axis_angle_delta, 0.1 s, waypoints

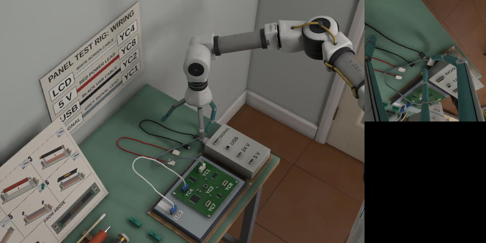R 589 -263 38, -11 9 -99, -99 -7 10, 110, tips 0 -132 181, 23 13 199, -23 13 199. Base. Camera 142 731 1437, 29 -56 -78, -89 -46 0

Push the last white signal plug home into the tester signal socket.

position: -0.3 0.0 -1.0; rotation: 0.80 0.42 0.43 2.5; gripper: 11.0; thumb: 0.0 0.0 0.0; index: -0.1 0.0 0.0; middle: 0.0 -0.1 0.0
base: 0.0 -0.1 0.0
